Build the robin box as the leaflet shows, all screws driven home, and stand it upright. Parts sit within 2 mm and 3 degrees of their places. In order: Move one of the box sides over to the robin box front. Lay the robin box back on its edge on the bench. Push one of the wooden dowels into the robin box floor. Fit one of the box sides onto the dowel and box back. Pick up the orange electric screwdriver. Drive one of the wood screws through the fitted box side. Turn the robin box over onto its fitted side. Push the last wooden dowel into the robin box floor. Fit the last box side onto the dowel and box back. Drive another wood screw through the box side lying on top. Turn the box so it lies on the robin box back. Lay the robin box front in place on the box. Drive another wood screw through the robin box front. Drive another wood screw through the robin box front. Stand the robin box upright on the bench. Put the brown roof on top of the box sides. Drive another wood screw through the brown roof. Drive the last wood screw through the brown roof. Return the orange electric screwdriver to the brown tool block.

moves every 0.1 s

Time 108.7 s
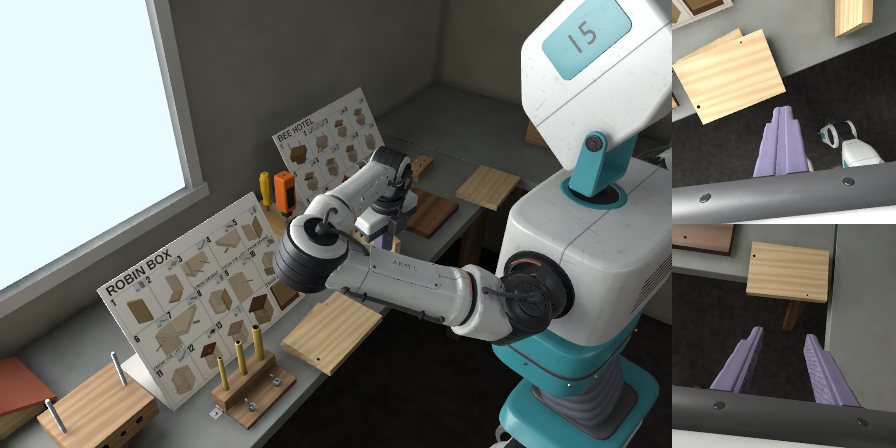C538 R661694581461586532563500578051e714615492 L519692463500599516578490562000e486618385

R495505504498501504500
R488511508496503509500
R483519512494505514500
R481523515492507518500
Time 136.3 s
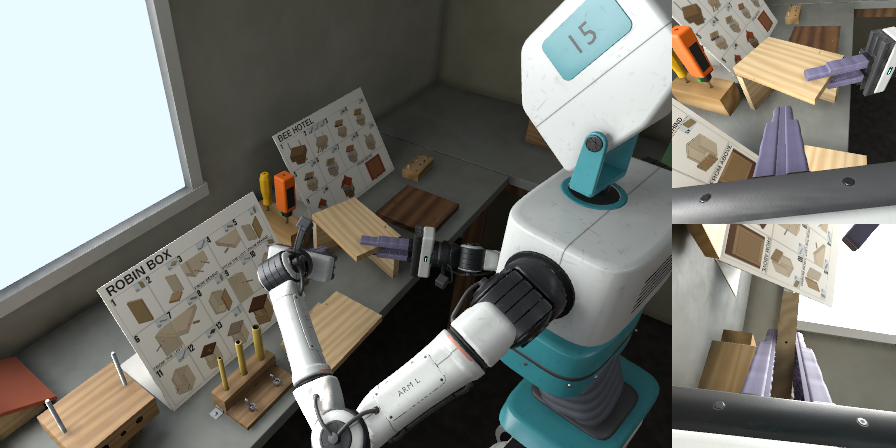C538 R510714506402498520502400498018e651720489 L489697482528553580594500466000e497687359

L504502558491502504500e482504569
L503503559490502504500
L503503560490502504500
L503503560490501504500
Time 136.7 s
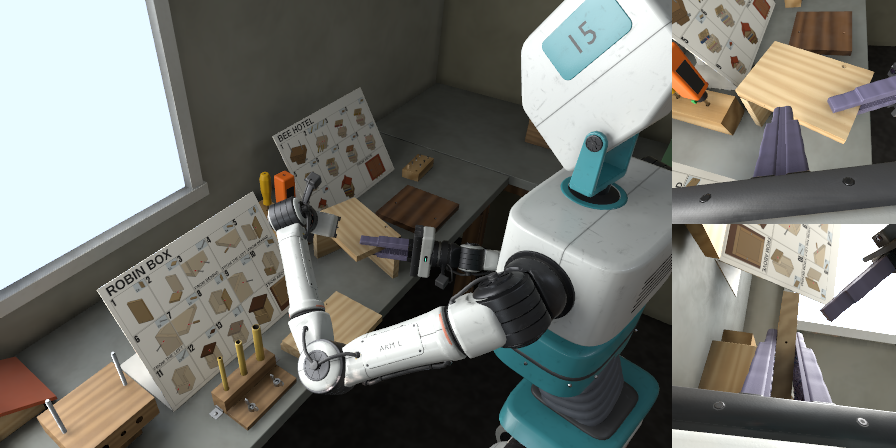C538 R510714506402498520502400498018e651720489 L491698508528566570593500463000e491685391

L504503560490501504500
L504503559491502504500
L503503557491501504500
L503507549492501503500
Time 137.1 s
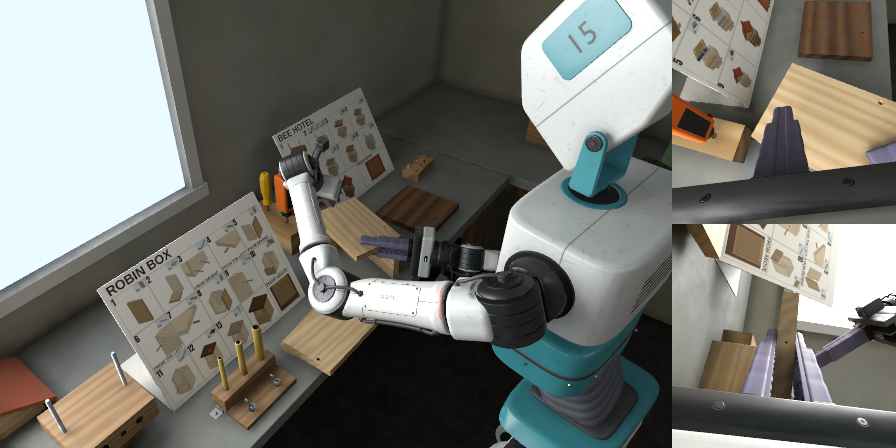C538 R510714506402498520502400498018e651720489 L494700533526577559592500460000e495673422

L502516530495501503500
L500524512
L499523503
L500518501
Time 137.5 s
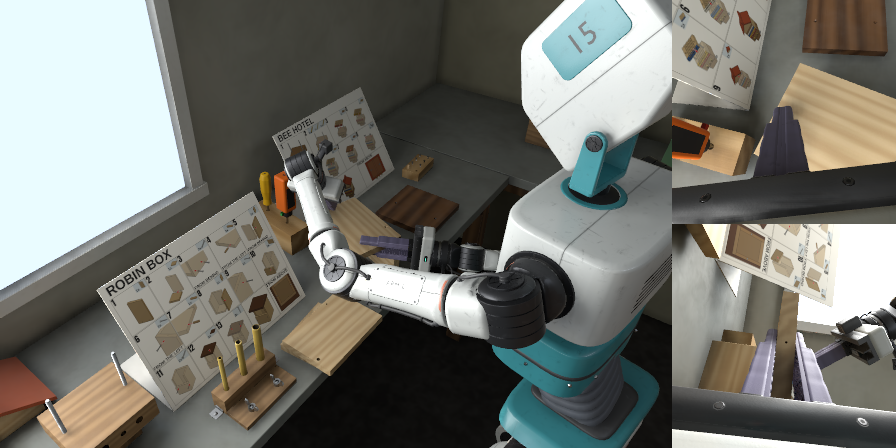C538 R510714506402498520502400498018e651720489 L494709539525579556591500459000e500670431

L501516500
L501516498
L501521496
L502526495
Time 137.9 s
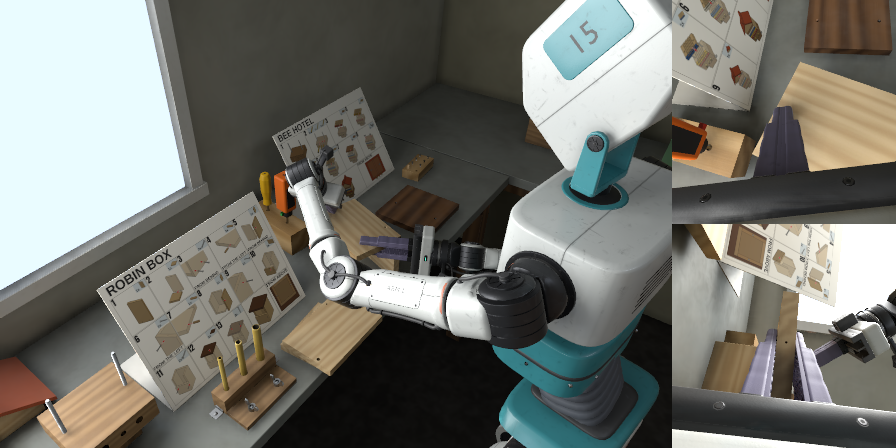C538 R510715506402500520500400500018e651720491 L494711539524577559591502460000e500673429

L502531494
L503536493495500499500
L503537493
hold
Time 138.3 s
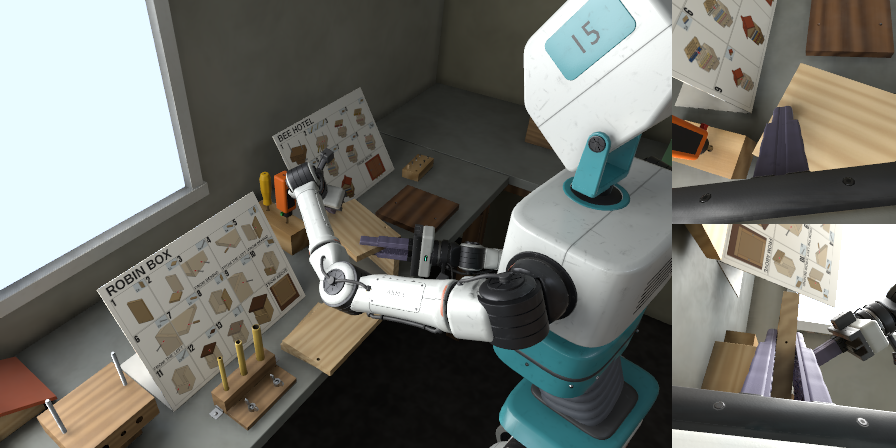C538 R510715506402500520500400500018e651719491 L494710539524575562592504460000e500675427

hold
R498502502500500500500
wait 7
R498502502500500500522
hold
hold
hold
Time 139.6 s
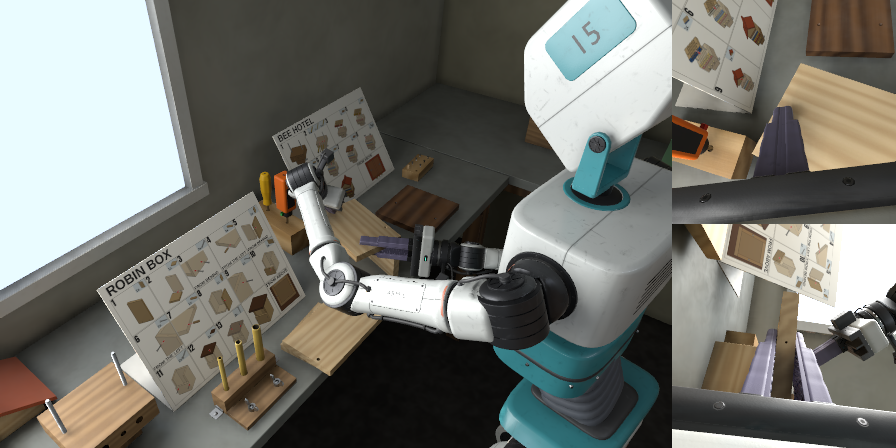C538 R510715506402500520500400500018e651720491 L494710539524575562592504460000e500675427

hold
hold
hold
R507502500
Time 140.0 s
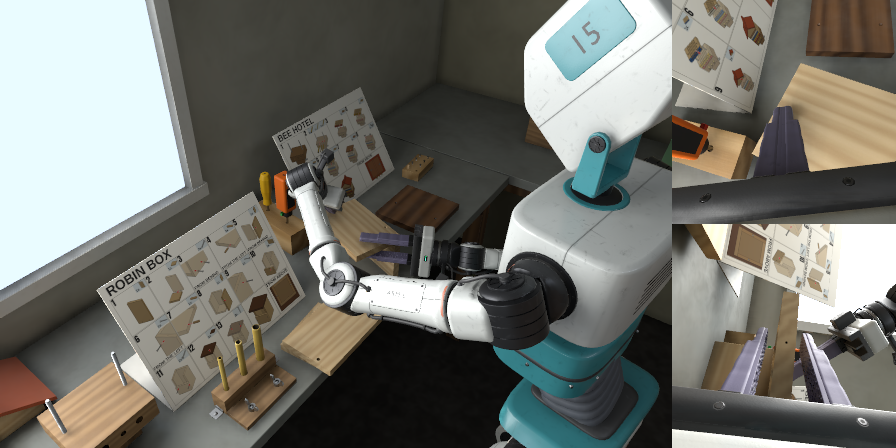C538 R510715506402500520500400499040e651720491 L494710539524575562592504460000e500675427

R520502497500500500500
R531502496
R537502495
R533502496
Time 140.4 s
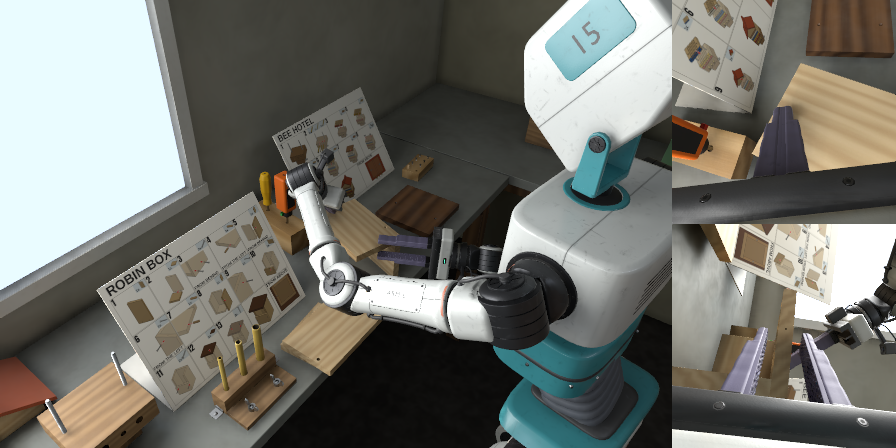C538 R524715503402500520500400499040e664719488 L494710539524575562592504460000e500675427

R525502497
R514502499
R504502501
hold
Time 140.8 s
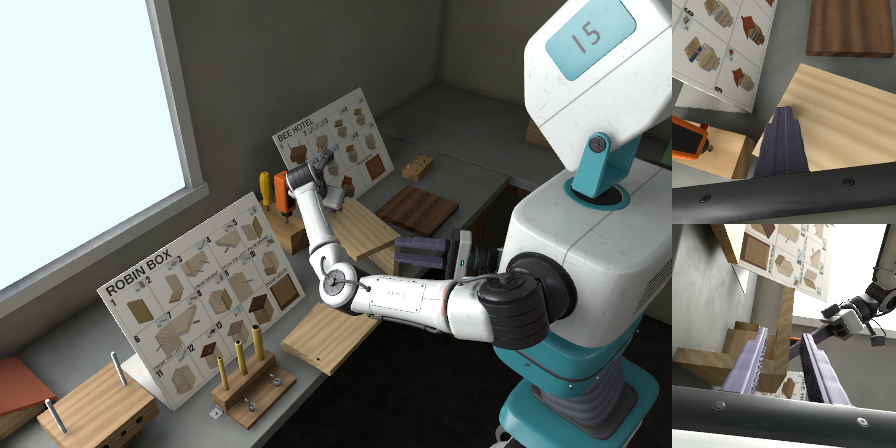C538 R532715502402499520500400499040e672718484 L494710539524575562592504460000e500675427

hold
R498502502
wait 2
R497504503
R497505503
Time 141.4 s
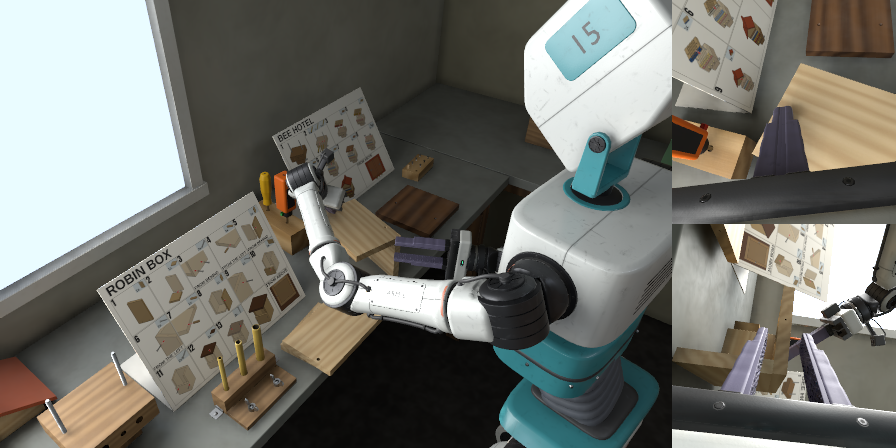C538 R531715502402499520501400499040e672718484 L494710539524575562592504460000e500675427

hold
hold
R501500501504501498500 L502524495
R506497501509502496500 L502510496
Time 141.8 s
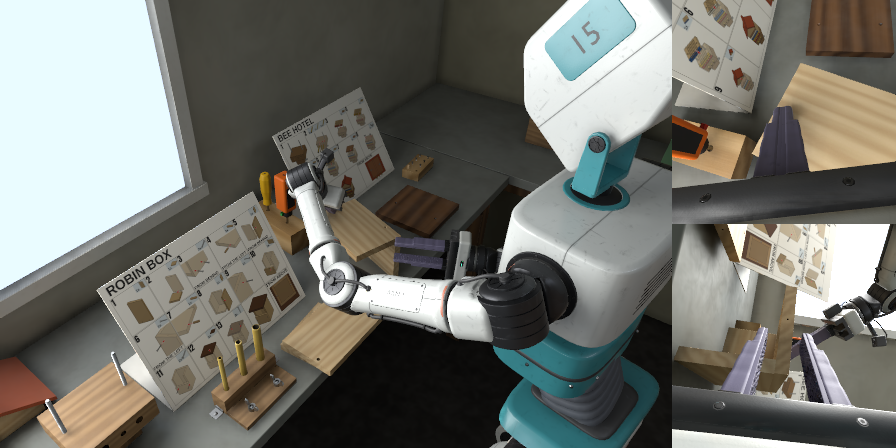C538 R532715502402500520499400497040e672718484 L494710539524576561592503460000e500675428

R511493500516503494500e511493509 L502491497
R516490498521504493500e512492508 L503470497
R518488498525505494500 L510452492
R518486499528504495500 L518451483
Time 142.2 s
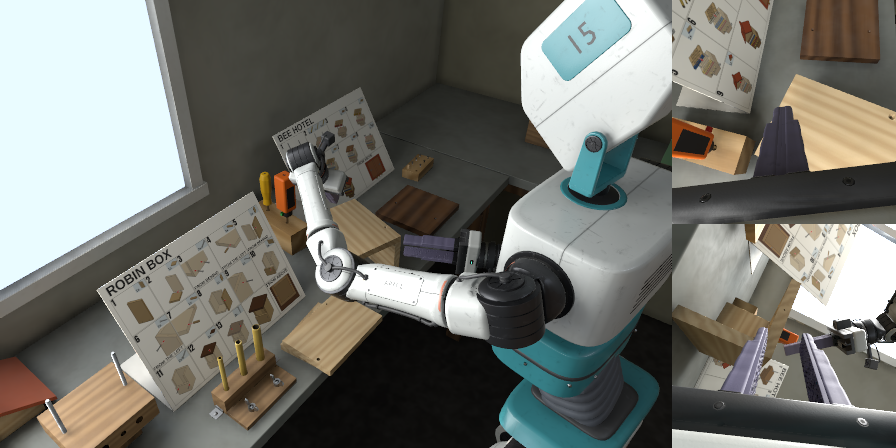C538 R538711502404503527488406467040e678715488 L496699536525579557592500460000e498668429

R515485500529503497500 L522452479
R514486501529501500500 L524452478
R512485502528499502500 L523454479
R510486501526497503500e513495493 L521458480
